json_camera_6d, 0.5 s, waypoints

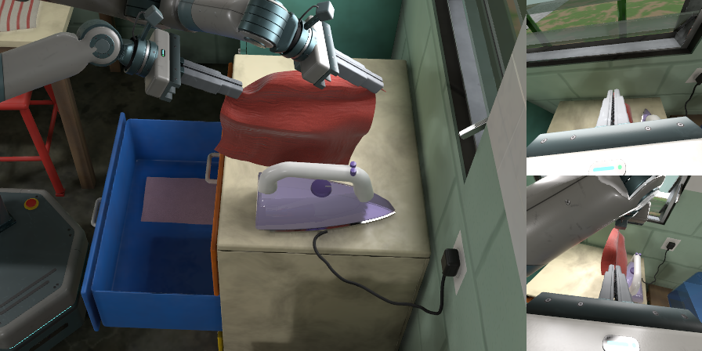R -54 -160 1342, 87 25 43, 9 77 -63, 3. L 206 -171 1356, 80 34 50, 7 77 -63, 3. Camera 2200, 1 -63 -78
{"right": {"position": [-0.054, -0.160, 1.342], "rotation": [0.487, -0.584, -0.650, 0.085, 0.772, -0.630], "gripper": 0.003}, "left": {"position": [0.206, -0.171, 1.356], "rotation": [0.599, -0.537, -0.594, 0.069, 0.774, -0.630], "gripper": 0.003}}

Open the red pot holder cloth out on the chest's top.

{"right": {"position": [-0.056, -0.116, 1.414], "rotation": [0.480, -0.594, -0.646, 0.105, 0.769, -0.630], "gripper": 0.006}, "left": {"position": [0.197, -0.160, 1.392], "rotation": [0.684, -0.496, -0.534, 0.070, 0.774, -0.629], "gripper": 0.006}}
